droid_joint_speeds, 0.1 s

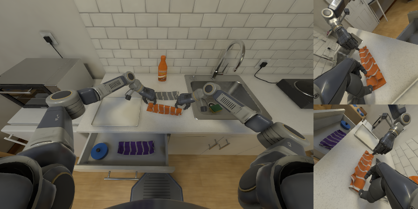R joints 50 65 -88 76 96 -59 -64, 536 -166 963, 12 1 -99, 20 98 4, 22, tips 15 21 125, 15 72 125, 6 43 74, -10 40 66, -22 39 60. L joints 20 76 -96 49 123 -62 -88, 578 43 963, 11 -6 -99, 20 98 -4, 22, tips 15 -21 125, 15 -73 125, 6 -44 74, -10 -40 66, -21 -39 60. Torso joints 685. Base. Head 0 52. Camera 111 -1 1539, 62 0 -79, 0 -100 0

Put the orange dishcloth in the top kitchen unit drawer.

[-0.04, -0.13, -0.03, -0.11, -0.07, 0.07, -0.10, 0.78, 0.000, 0.000, 0.000, 0.000, 0.000, 0.000, 0.000, 0.000, 0.000, 0.000, 0.000, 0.000, 0.000, 0.000, 0.000, -0.03, -0.12, 0.01, -0.08, -0.05, 0.04, -0.08, 0.77, 0.000, 0.000, 0.000, 0.000, 0.000, 0.000, 0.000, 0.000, 0.000, 0.000, 0.000, 0.000, 0.000, 0.000, 0.000, -0.001, 0.000, 0.000, 0.00, 0.00, 0.00]
